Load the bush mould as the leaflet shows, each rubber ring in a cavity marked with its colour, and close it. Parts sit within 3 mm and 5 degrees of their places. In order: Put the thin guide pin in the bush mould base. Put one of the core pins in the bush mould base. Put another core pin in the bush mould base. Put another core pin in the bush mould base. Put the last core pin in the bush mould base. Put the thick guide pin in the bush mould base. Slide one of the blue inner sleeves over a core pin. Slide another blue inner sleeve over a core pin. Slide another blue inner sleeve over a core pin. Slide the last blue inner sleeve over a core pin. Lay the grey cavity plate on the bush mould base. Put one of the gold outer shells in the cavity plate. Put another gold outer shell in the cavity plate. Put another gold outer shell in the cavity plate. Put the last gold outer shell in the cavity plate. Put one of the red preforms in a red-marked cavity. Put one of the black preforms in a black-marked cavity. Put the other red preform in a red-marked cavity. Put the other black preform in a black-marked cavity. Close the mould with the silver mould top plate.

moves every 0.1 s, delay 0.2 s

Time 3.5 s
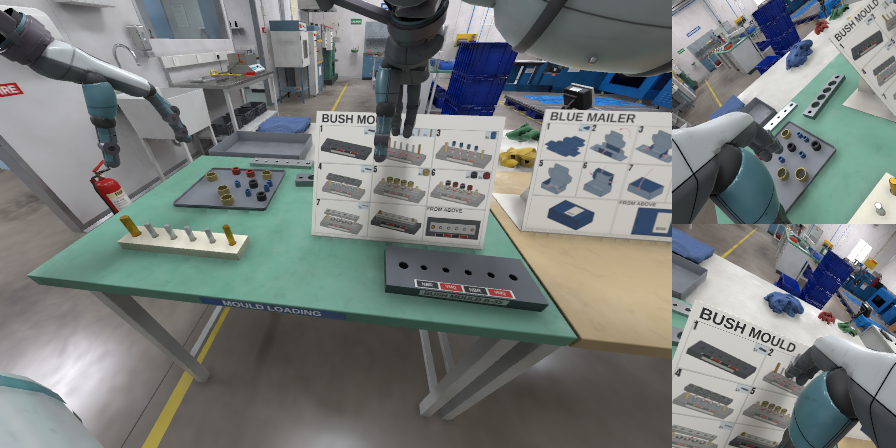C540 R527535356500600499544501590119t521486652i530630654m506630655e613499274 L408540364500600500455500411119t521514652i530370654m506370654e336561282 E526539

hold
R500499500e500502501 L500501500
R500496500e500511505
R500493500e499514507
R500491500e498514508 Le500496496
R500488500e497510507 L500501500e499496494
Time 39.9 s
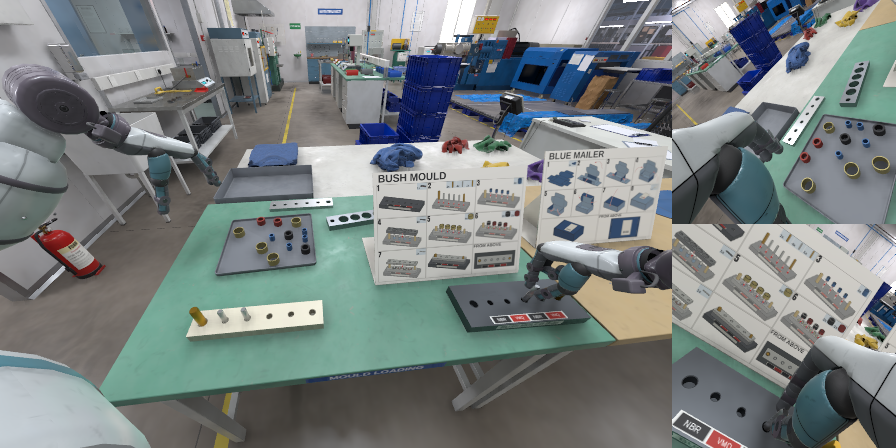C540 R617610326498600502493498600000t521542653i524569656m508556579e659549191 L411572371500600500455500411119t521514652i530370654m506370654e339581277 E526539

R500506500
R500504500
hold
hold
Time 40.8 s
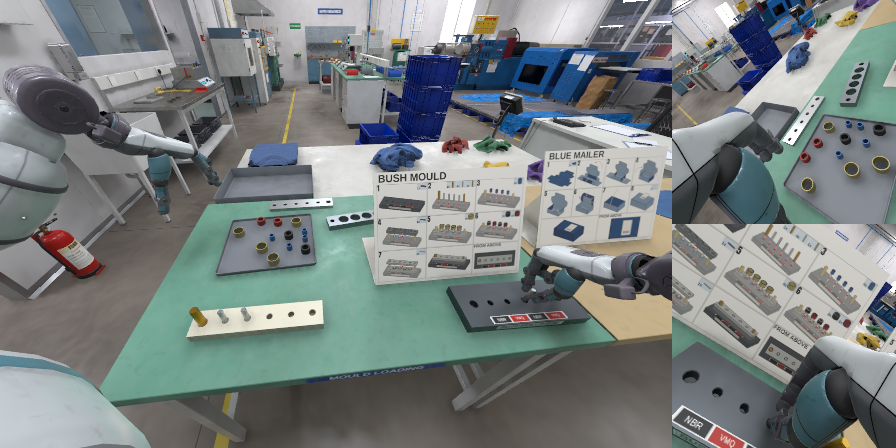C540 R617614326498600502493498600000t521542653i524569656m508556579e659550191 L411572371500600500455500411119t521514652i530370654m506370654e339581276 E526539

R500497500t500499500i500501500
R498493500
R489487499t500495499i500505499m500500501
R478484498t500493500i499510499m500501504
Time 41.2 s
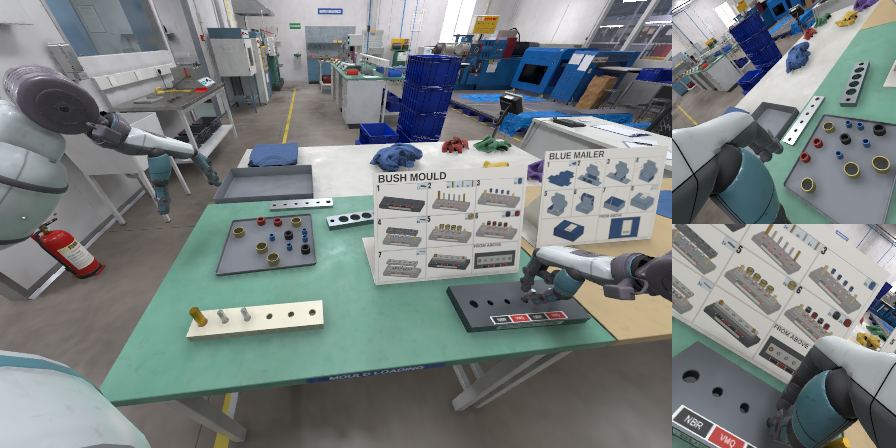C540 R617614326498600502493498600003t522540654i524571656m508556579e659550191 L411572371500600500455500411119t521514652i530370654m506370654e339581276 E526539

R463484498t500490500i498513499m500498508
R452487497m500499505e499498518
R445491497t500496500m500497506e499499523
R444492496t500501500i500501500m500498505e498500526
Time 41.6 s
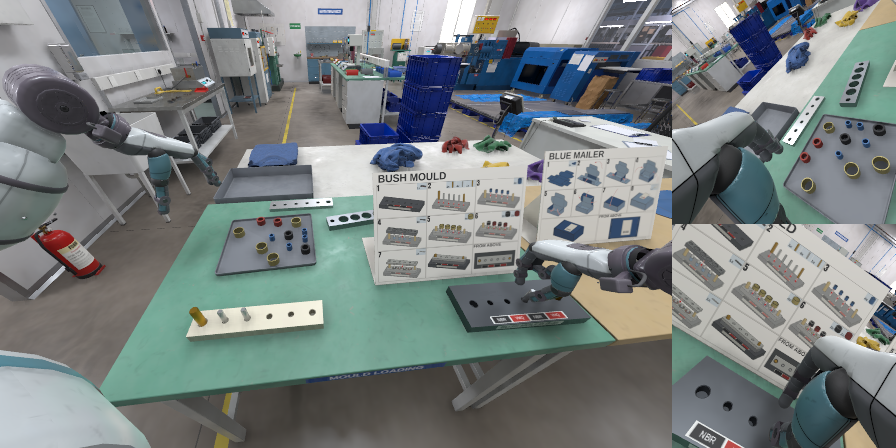C540 R609608326498600502493498600014t521534653i523580655m508556583e659549193 L411572371500600500455500411119t521514652i530370654m506370654e339581277 E526539

R442495496e496504532
R443494496m500500503e494503536
R443497496499500500500m500501502
R443497496
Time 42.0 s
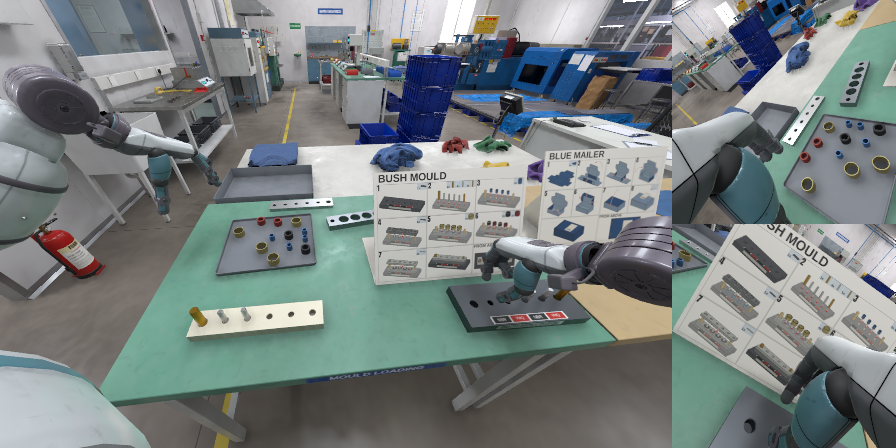C540 R586604325498600502493498600017t521531653i523585655m509552590e658549204 L411572371500600500455500411119t521514652i530370654m506370654e339581277 E526539

R442497497m500501501
R442498496m500501501e485505549
R442499496m500501501
R442499496
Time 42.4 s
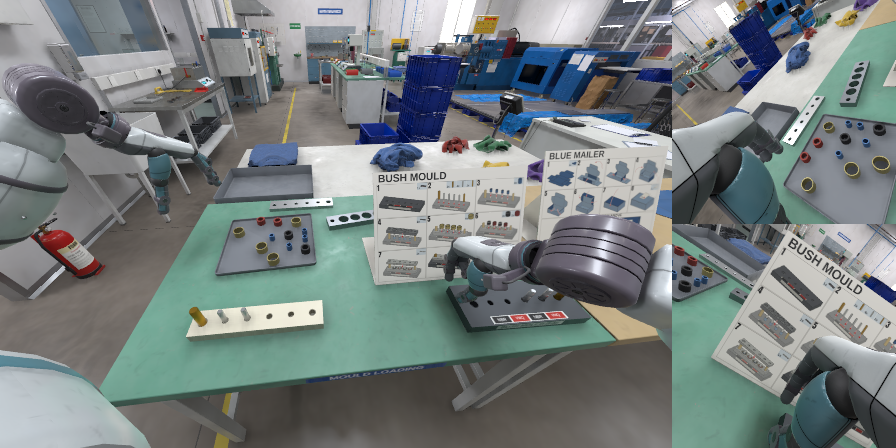C540 R563603323499600502493498600017t522532653i523585655m509553592e655552221 L411572371500600500455499411119t521514652i530370654m506370654e339580277 E526539

R442499496e474507555
R442499496e470505556
R442500496e466506556
R442500496499499500500e461506556
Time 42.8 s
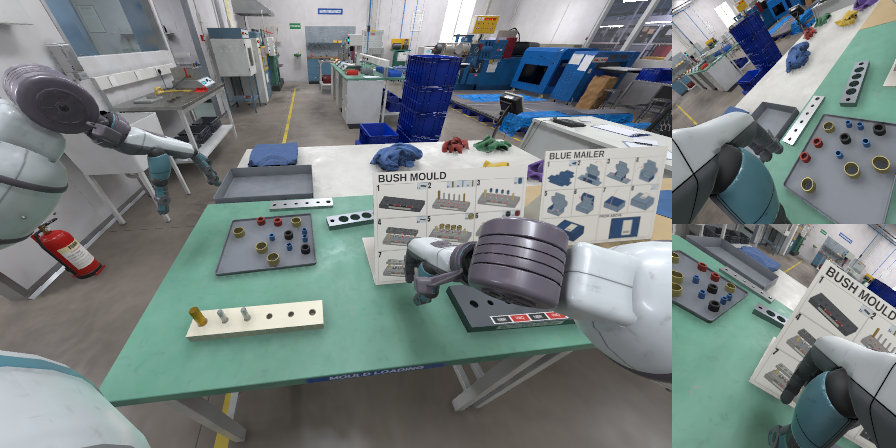C540 R540602322499600502493498600017t521532653i523585655m509554593e647555242 L411572371499600500455499411119t521514652i530370654m506370654e339580277 E526539

R442500496e458507554
R442500496e454505553
R442501496e451505550
R443501496500500499500e448505548
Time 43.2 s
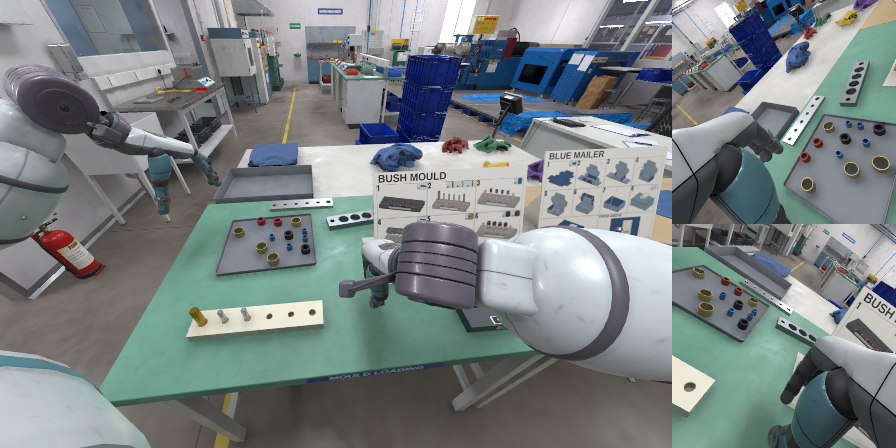C540 R517602320499600501493499600017t521532653i523585655m509554593e632557265 L411572371499600500455499411119t521514652i530370654m506370654e339581277 E526539

R443501496e445505544
R442503495e443504541
R442502496e442505536
R443503495e441506532
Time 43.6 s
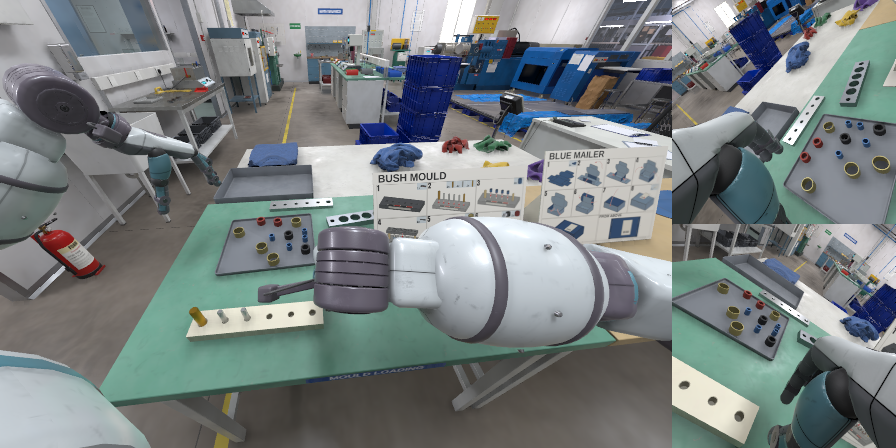C540 R494603319500600501493499600017t521532653i523584655m509554593e611559284 L411572371499600500455499411119t521514652i530370654m506370654e339580277 E526539

R443503496500500500500e441505528
R444504496e441505524
R448503496e446504519
R456505496e454505513
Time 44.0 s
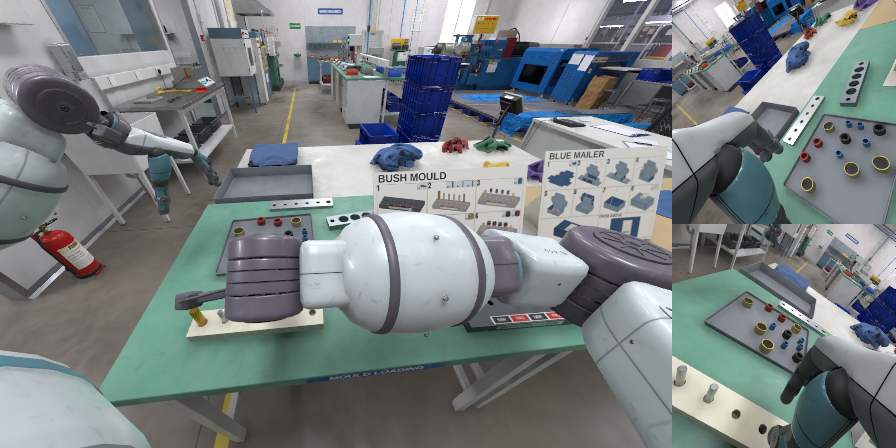C540 R471604317500600500493500600017t521532653i523584655m509554593e588561298 L411572371499600500455499411119t521514652i530370654m506370654e339580277 E526539

R467505497500500501500e466504508
R478506498e478502505
R489504499e489502502
R497501500500500500500
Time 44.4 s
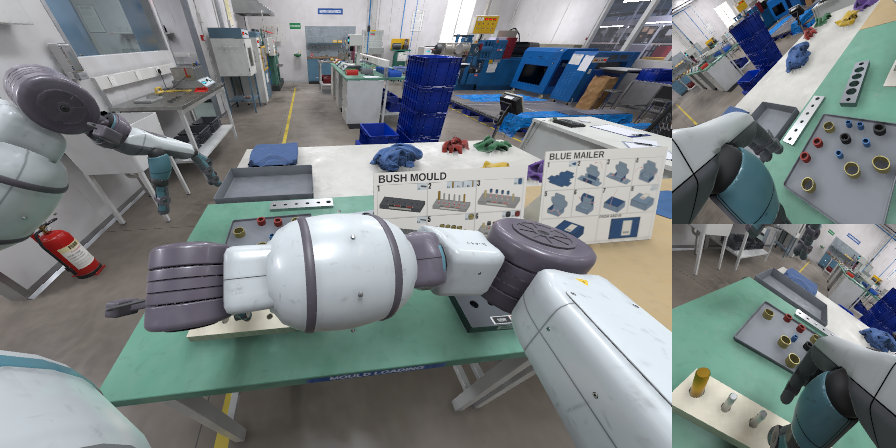C540 R453606316501600500493500600017t522532653i523584655m509554593e569563305 L411572371500600500455499411119t521514652i530370654m506370654e339581276 E526539

hold
hold
hold
R500509501t500504500i500496500
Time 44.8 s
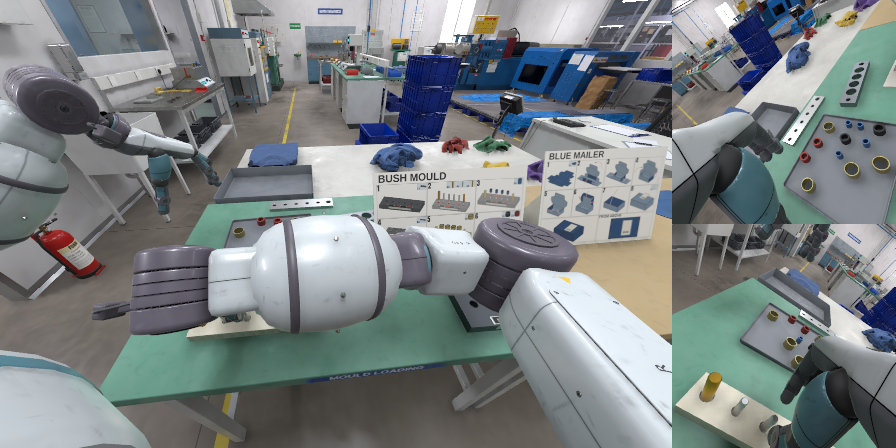C540 R450607316500600500493500600017t521532653i523584655m509554593e565563305 L411572371500600500455500411119t521514652i530370654m506370654e339581276 E526539

R500517501t500505500i501495500
R500520501t500505500i501495500
R500517500t500505500i501495500
R500511500t500504500i500495500
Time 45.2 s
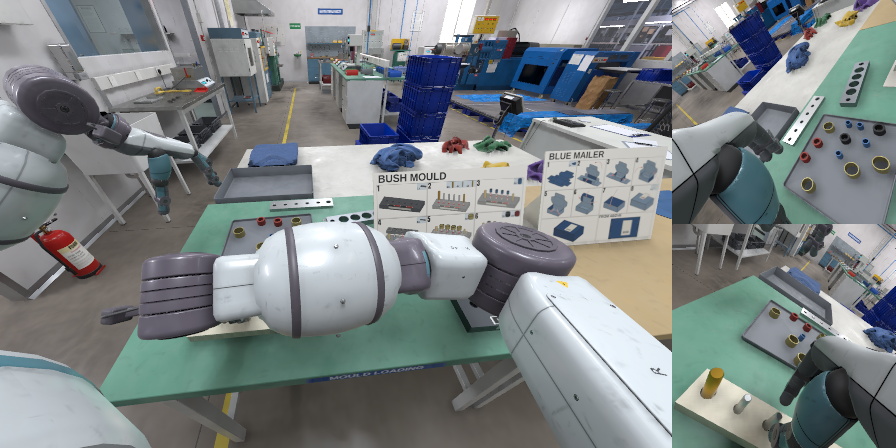C540 R450611316500600500493500600011t522535653i523581655m509554593e566565305 L411572371500600500455500411119t521514652i530370654m506370654e339581276 E526539

Rt500504500i500495500
Rt499504500i500495500
Rt500505500i501495500
Rt500505500i501495500
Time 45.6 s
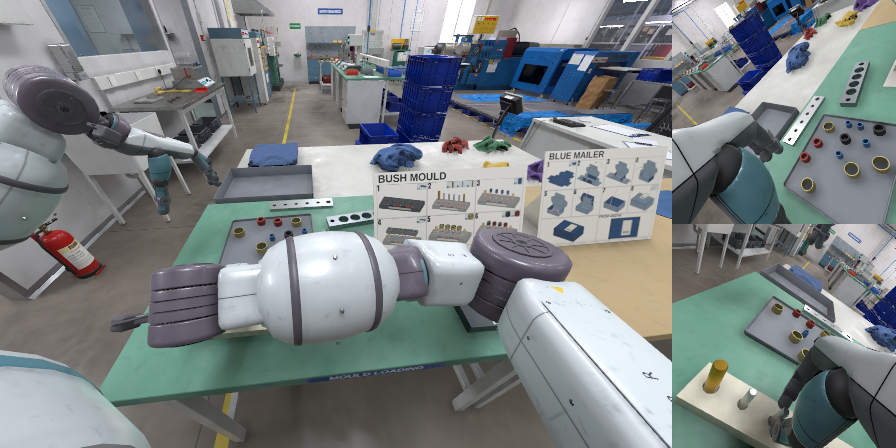C540 R449615316500600500493500600005t522540653i524576655m509554593e566568304 L411572371500600500455500411119t521514652i530370654m506370654e339581276 E526539

R500499500t500501500i500498500
R500496500t500504498i500495498m500500499
R500491500t501509497i501491497m500500496e500493502
R500485500t501512496i502489496e499490503
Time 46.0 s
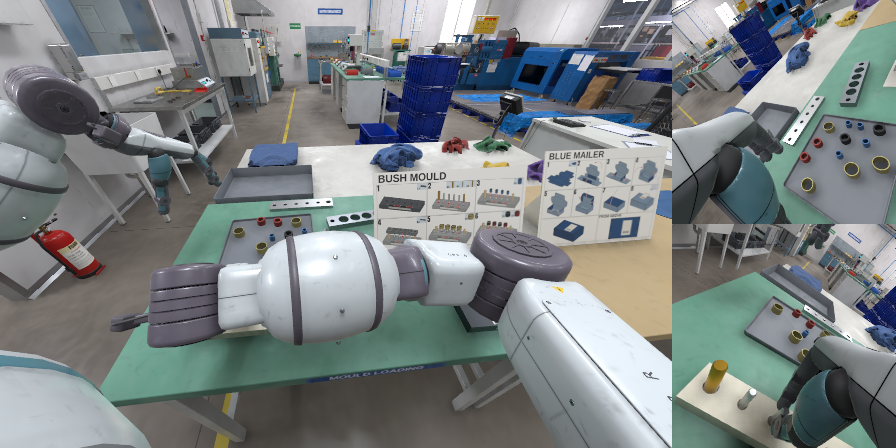C540 R450614316500600500493500600000t521542654i524572656m509554593e566568304 L411572371500600500455500411119t521514652i530370654m506370654e339581276 E526539

R502482500m500500496e501490502
R512483501i502489496m500500496e512492499
R525486502m500500496e525493495
R540490504m500500496e541494490
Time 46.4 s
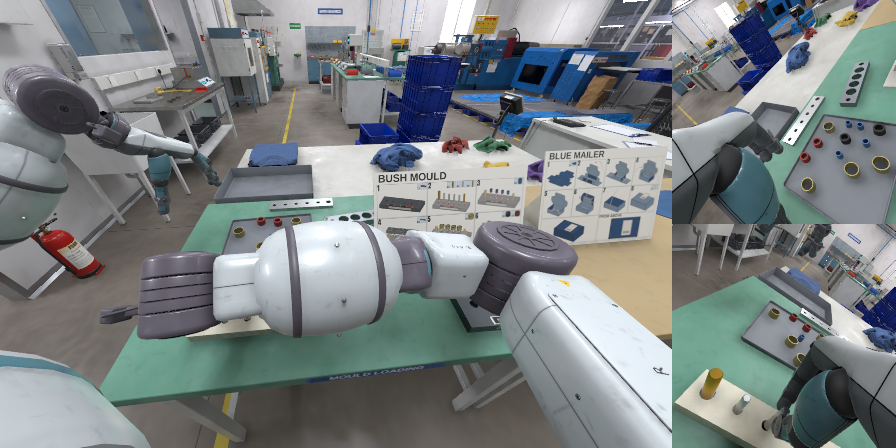C540 R450609316500600500493500600000t521544653i524571655m509554588e566565305 L411572371500600500455500411119t521514652i530370654m506370654e339581276 E526539

R549492504e551494485
R556494504t502511497m500500496e558494480
R557495504e559496475
R557496504m500500496e559496471
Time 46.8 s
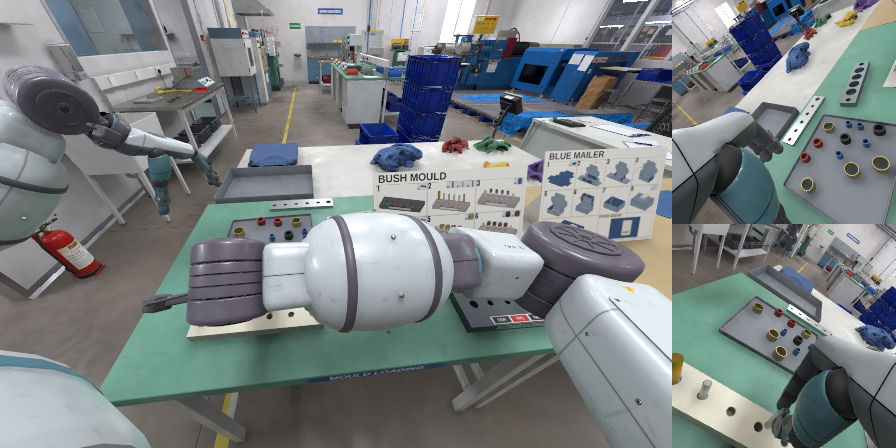C540 R466605317500600500493500600000t521544653i524571655m509554584e580562301 L411572371500600500455500411119t521514652i530370654m506370654e339581276 E526539

R557497504e559496467
R557498504m500501498e557494464
R557498504e555493461
R557498504e554494457
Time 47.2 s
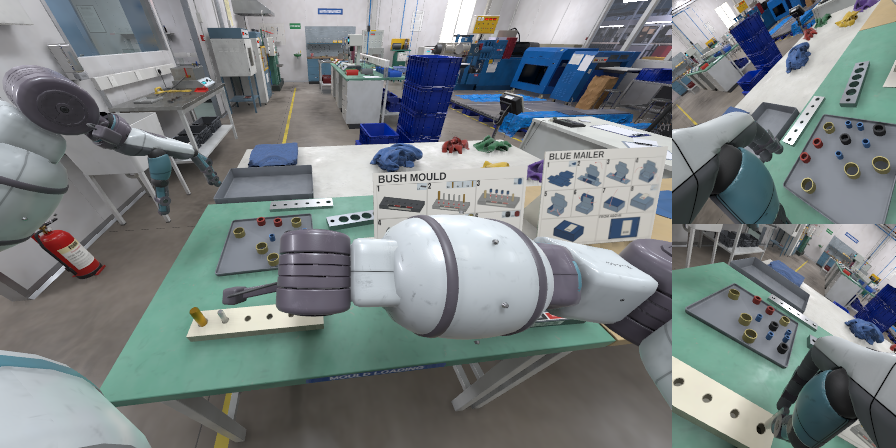C540 R490603319500600500493500600000t521544653i525571655m509554579e604560289 L411572371500600500455500411119t521514652i530370654m506370654e339581276 E526539

R558499504e551494453
R558499504e549493450
R558499504e545494448
R557500504e541494447
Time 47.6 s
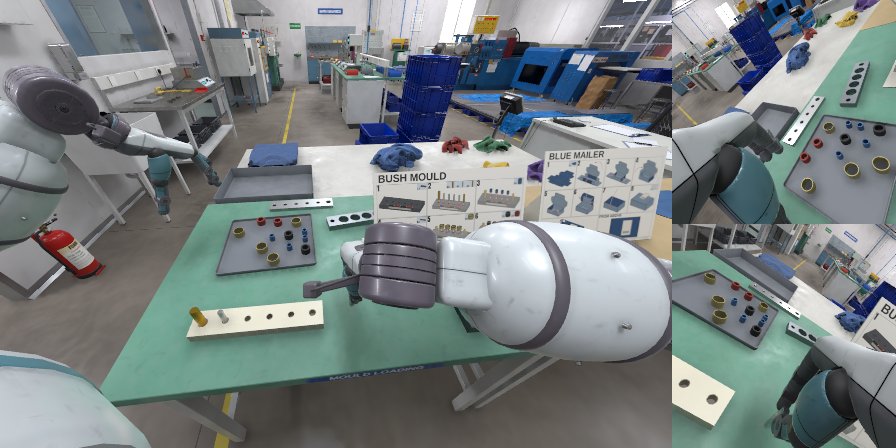C540 R513603320500600500493500600000t521544653i525571655m509555579e626558272 L411572371500600500455500411119t521514652i530370654m506370654e339581276 E526539

R557499505e536493447
R557500505e533493446
R558500504e529493445
R558501504e525493446
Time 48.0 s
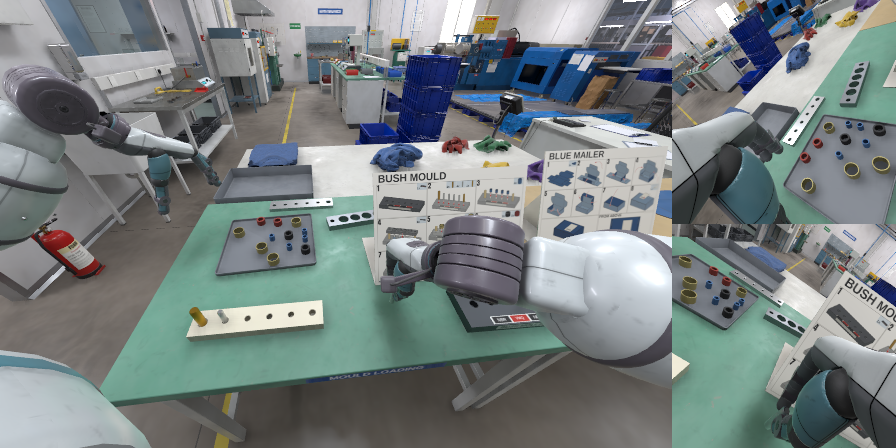C540 R536602321500600500493500600000t522544653i525571655m509555579e642555250 L411572371500600500455500411119t521514652i530370654m506370654e339581276 E526539

R558501504e521493448
R557501504e518494450
R557501504e515493453
R557502504e512493456
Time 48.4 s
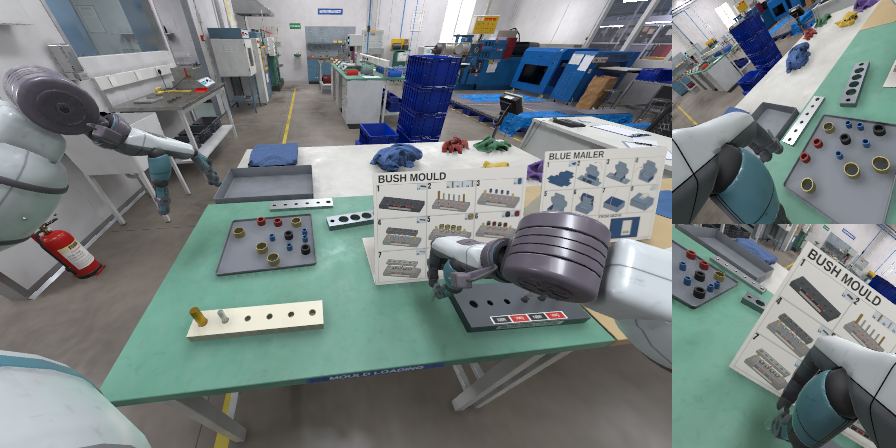C540 R559603323500600500493500600000t522544653i525571655m509555579e652553228 L411572371500600500455500411119t521514652i530370654m506370654e339581276 E526539

R557503504e509494460
R558502504e507495462
R556505503e505497466
R551506503e503498473
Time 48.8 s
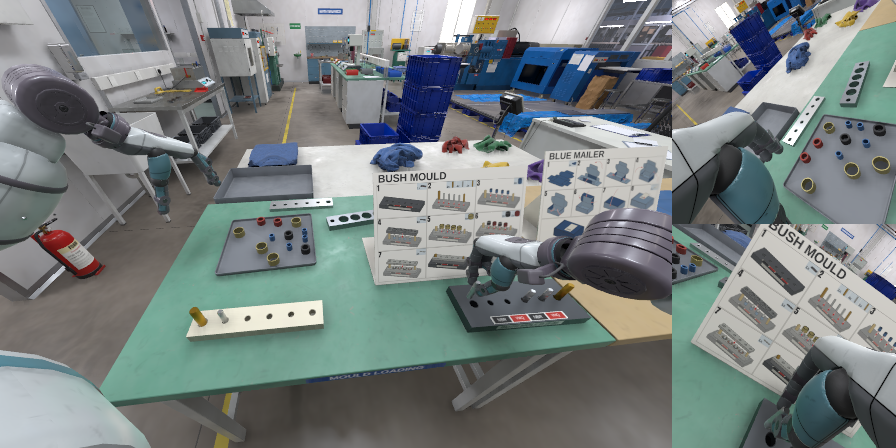C540 R582604324499600500493500600000t522544653i525571655m509555579e657550210 L411572371500600500455500411119t521514652i530370654m506370654e339581276 E526539

R544506503e502497479
R533508502
R522507502
R510506501
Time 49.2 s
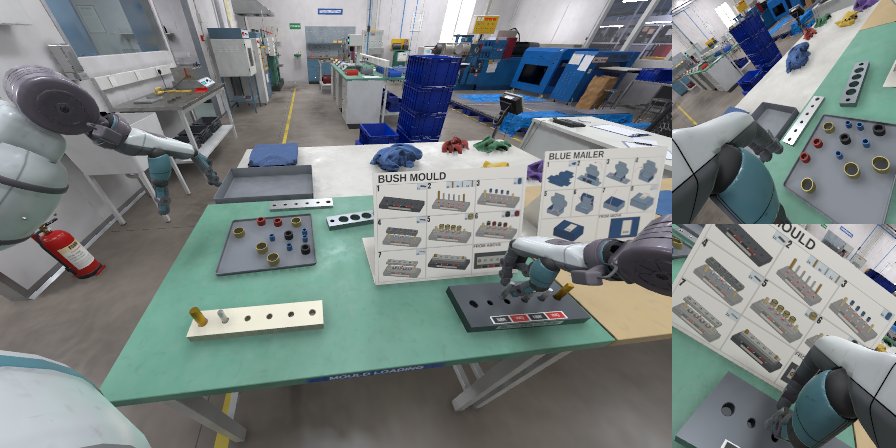C540 R601606325499600500493500600000t522544653i525571655m509555579e659549199 L411572371500600500455500411119t521514652i530370654m506370654e339581276 E526539

R503502501
R500500500
hold
hold
R500502499
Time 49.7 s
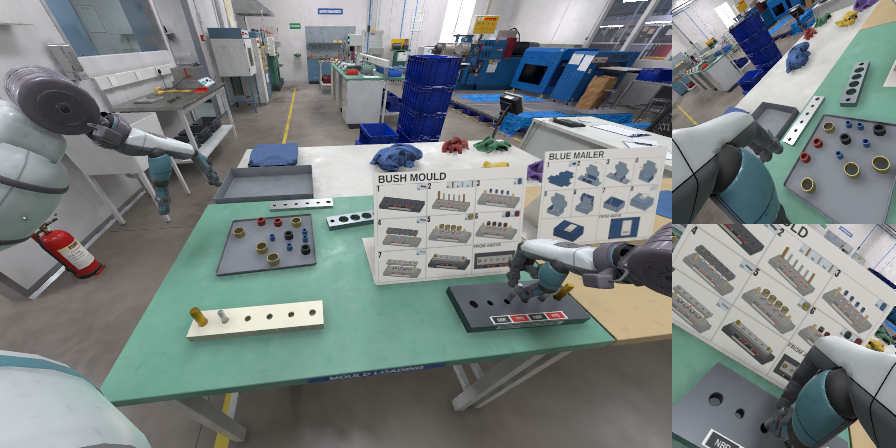C540 R606608326499600500493500600000t522544653i525571655m509555579e659549196 L411572371500600500455500411119t521514652i530370654m506370654e339581276 E526539

R500504499501500501500
R500506499
R501507499
R500509499
R500510500
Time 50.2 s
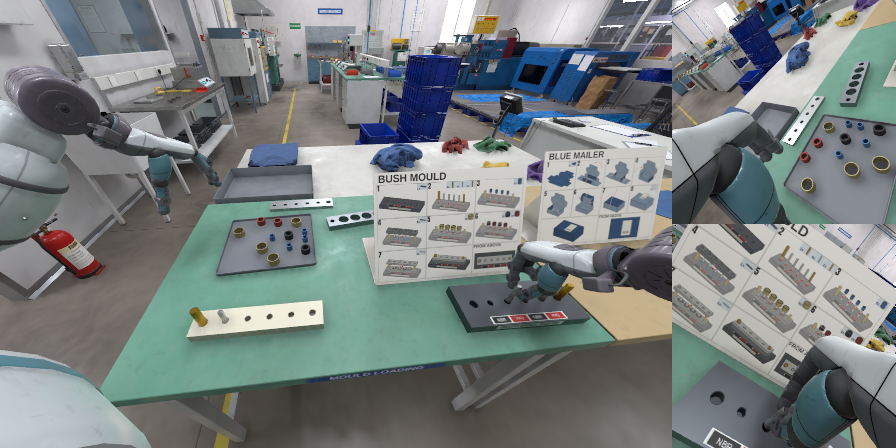C540 R606610325499600500493499600000t522544653i525571655m509555579e659550195 L411572371500600500455500411119t521514652i530370654m506370654e339581276 E526539

R500509500
R500507500
hold
R500501500
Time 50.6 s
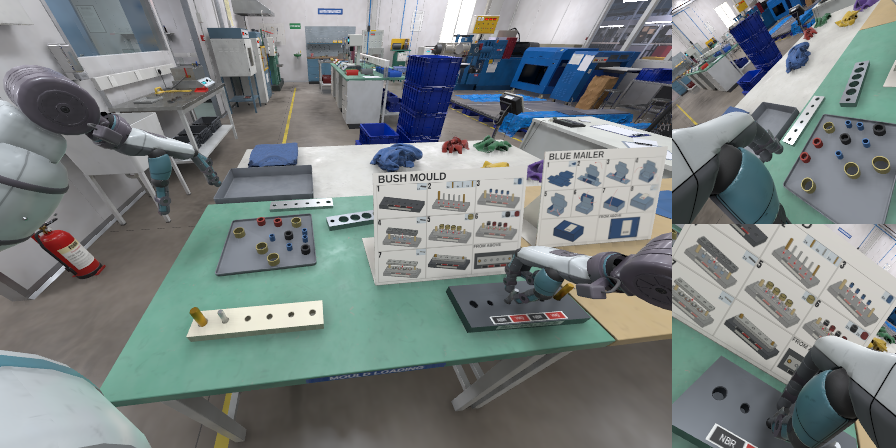C540 R606613325498600500493499600000t522544653i525571655m509555579e659551195 L411572371500600500455500411119t521514652i530370654m506370654e339581276 E526539

hold
hold
Rt501506498i501495498
R500501500t499500500i500499500
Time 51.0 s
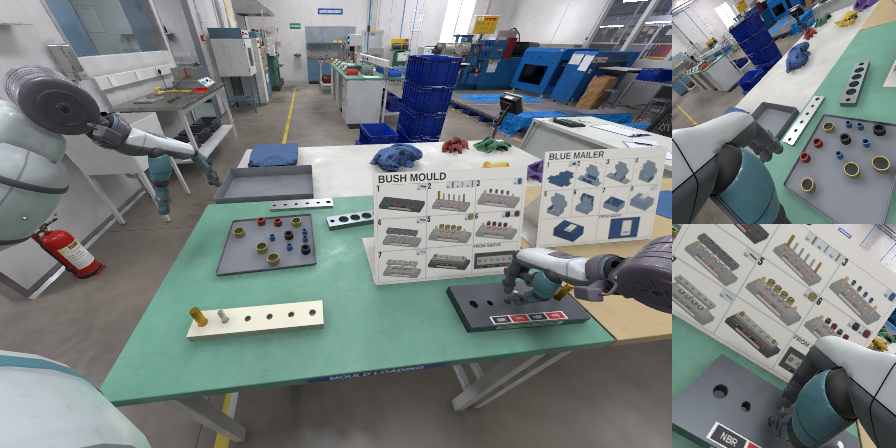C540 R606614325498600500493499600000t522544653i525571655m509555579e659552195 L411572371500600500455500411119t521514652i530370654m506370654e339581276 E526539

Rt500499500i500501500
R500500500t500499500
R500497500i500501500
R498494500t501499500
R487492499t500495500i499505500m500500501
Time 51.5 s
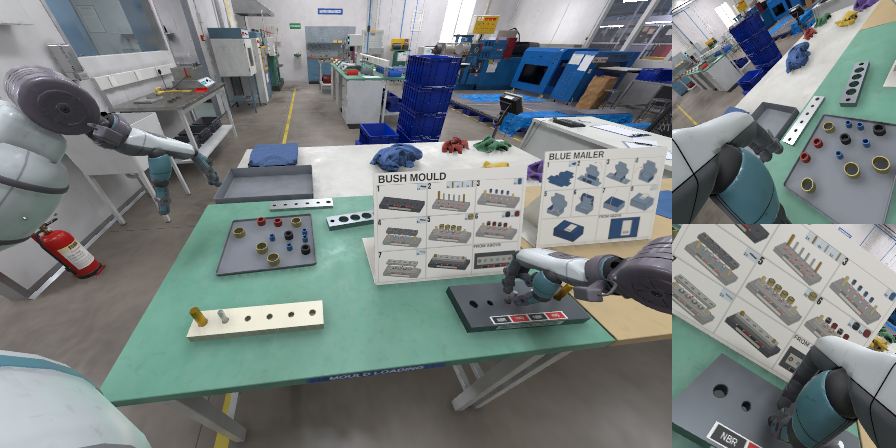C540 R606614325498600500493499600002t521542653i524573655m509555579e658552195 L411572371500600500455500411119t521514652i530370654m506370654e339581276 E526539

R474491498t500491500i498509500m500498504
R459492498500499500500t500491500i499510500m500499509e499499518
R450493497500498500500i499507500m500499506e498500524
R444495497e496502531
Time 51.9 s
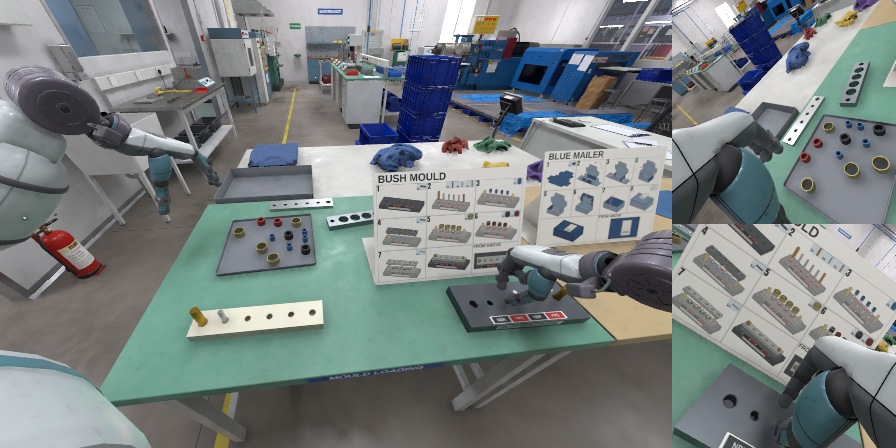C540 R599611325498600501493499600010t521536653i523579655m509554581e658552197 L411572371500600500455500411119t521514652i530370654m506370654e339581277 E526539

R443496496499498499500m500500503
R442496496
R443496496500498500500m500500503
R442496497m500500503e489507543
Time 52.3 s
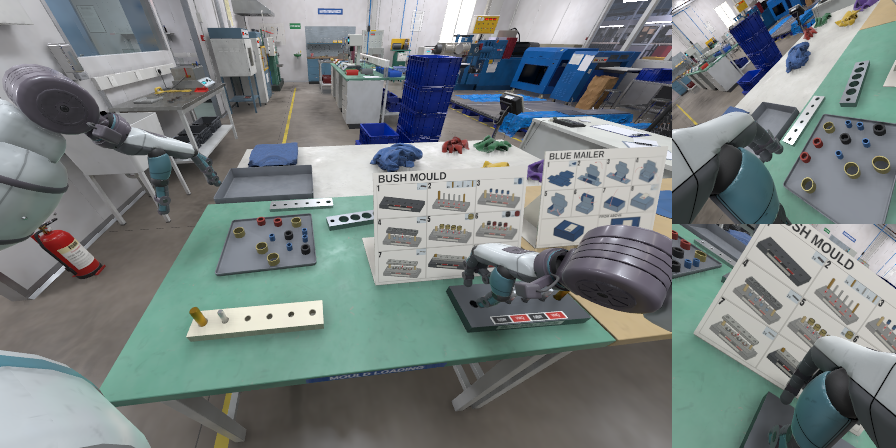C540 R577609324500600500490500600017t521532653i523584655m509554588e657552208 L411572371500600500455500411119t521514652i530370654m506370654e339581277 E526539

R442497497500498500500e487505546
R442497496m500500503e483506549
R442497496500498500500m500501502e479508550
R442498496e476508552
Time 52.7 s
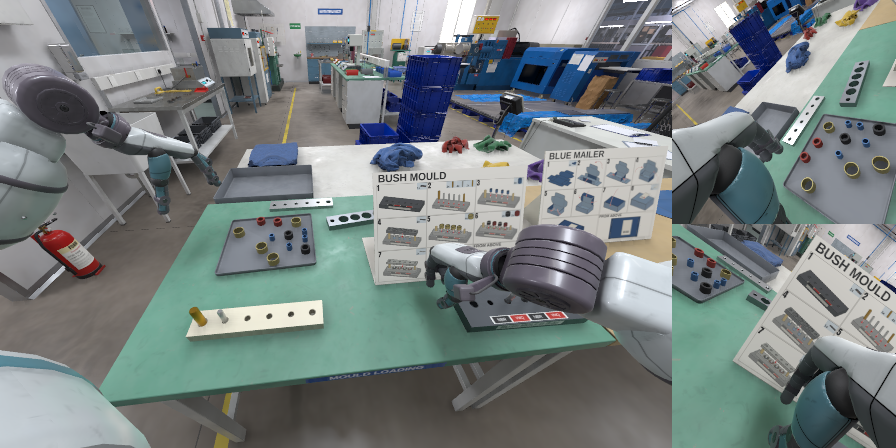C540 R554607322500600500488499599017t521532653i523584655m509553591e653555226 L411572371500600500455499411119t521514652i530370654m506370654e339581277 E526539

R443498496499498500500e472508553
R443498496e468507554
R442497497500498500500e465506553
R442498496e461506552
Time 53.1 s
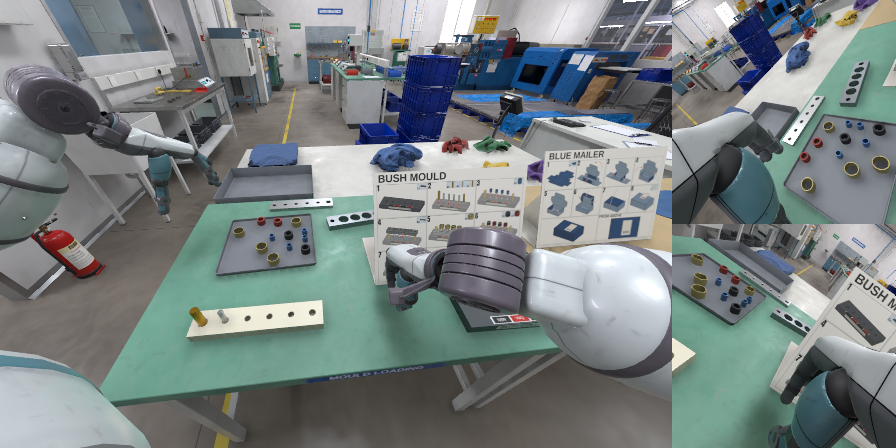C540 R531606321500600500486500599017t521532653i523584655m509554593e644558247 L411572371499600500455499411119t521514652i530370654m506370654e339581277 E526539

R442498496500498500500e458506550
R443499496e453506549
R442499496500498500500e452506546
R442499496e450505543
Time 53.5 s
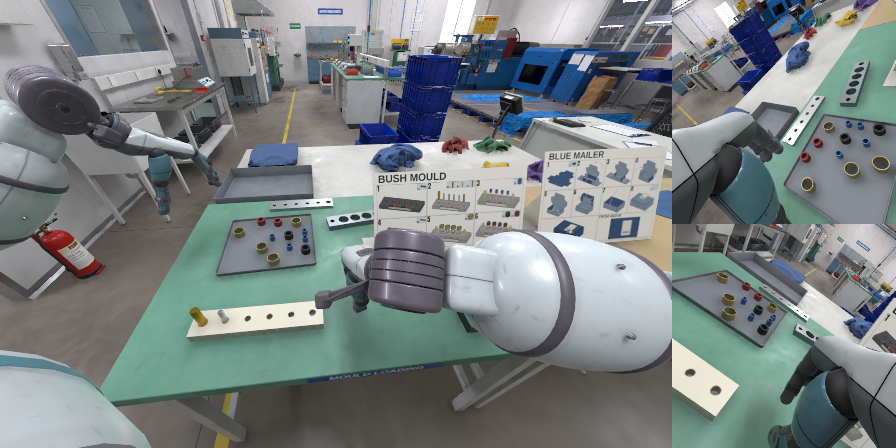C540 R508606320500600500484500599017t521532653i523584655m509554593e628561268 L411572371499600500455499411119t521514652i530370654m506370654e339581277 E526539

R442498496500498500500e447503540
R443499496e447504536
R443499496500498500500e444503533
R443499496e443503529
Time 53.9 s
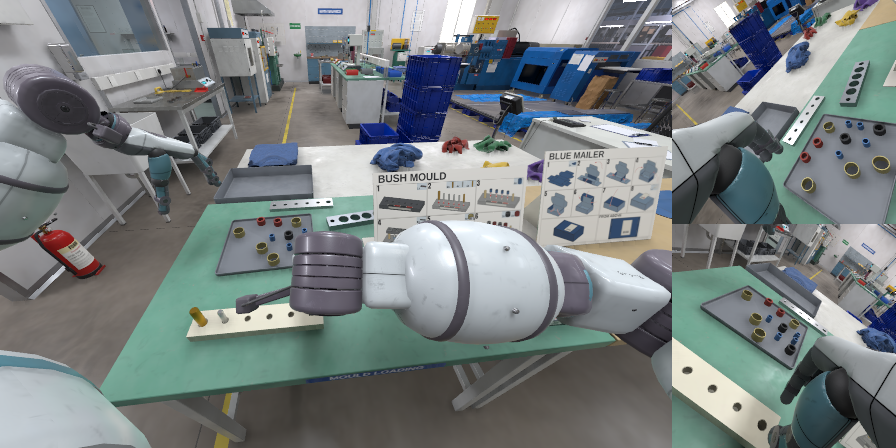C540 R484605318500600500482500598017t521532653i523584655m509554593e608563286 L411572371499600500455499411119t521514652i530370654m506370654e339581277 E526539

R443500496e443502526
R443500496500499501500e442501522
R443502495500498500500e444501519
R448501496500498500500e448501514
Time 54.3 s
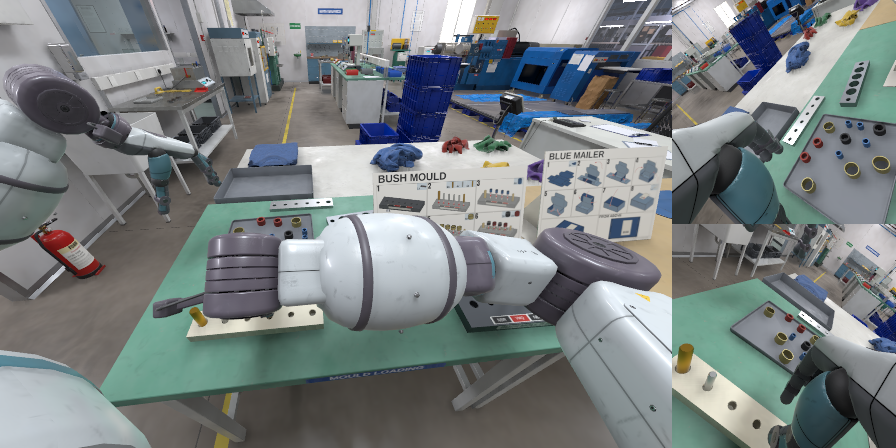C540 R461605317501600499481501598017t521532653i523584655m509554593e584563299 L411572371499600500455499411119t521514652i530370654m506370654e339580277 E526539

R455502497e456502510
R467503498501499501500
R478505498
R489503499
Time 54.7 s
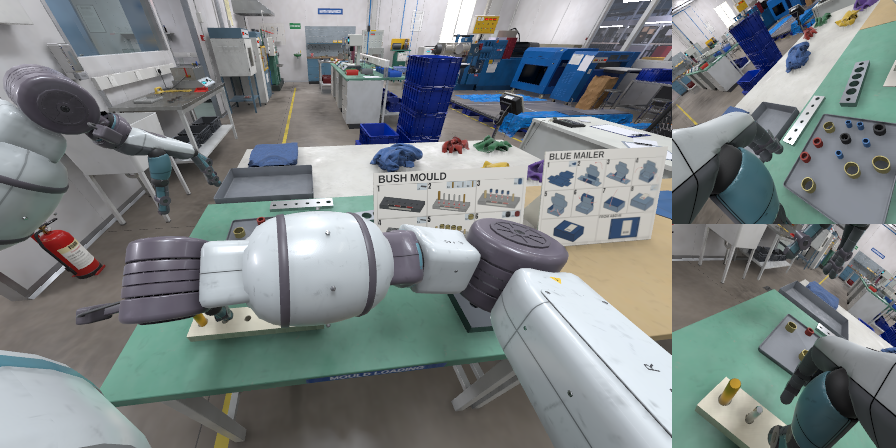C540 R443606316501600499479501598017t521532653i523584655m509554593e563564306 L411572371500600500455499411119t521514652i530370654m506370654e339581276 E526539

hold
hold
hold
hold
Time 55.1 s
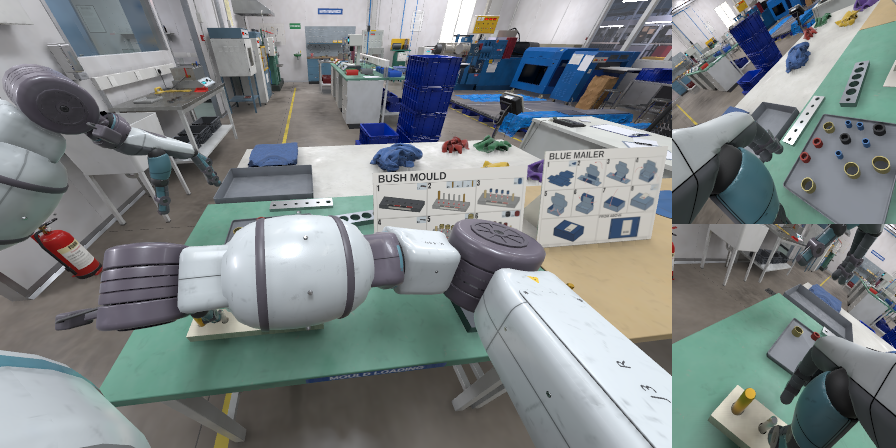C540 R437607316501600500478500598017t521532653i523584655m509554593e557565307 L411572371500600500455500411119t521514652i530370654m506370654e339581276 E526539

R500509499t500502500i500498500
R499517499t500505500i501494500
R500521499499499500500
R500518500t500504500i501494500e503506498
